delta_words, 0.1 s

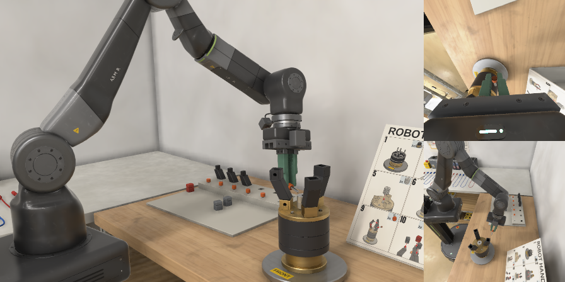R 162 308 1048, -3 96 -29, 82 19 53, 13. Base. Camera 466, -1 19 98, 100 4 0

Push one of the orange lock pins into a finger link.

R right 1 up 4 near 39 tipnear 7 ccw 5 tipright 6 close 12 B500500500
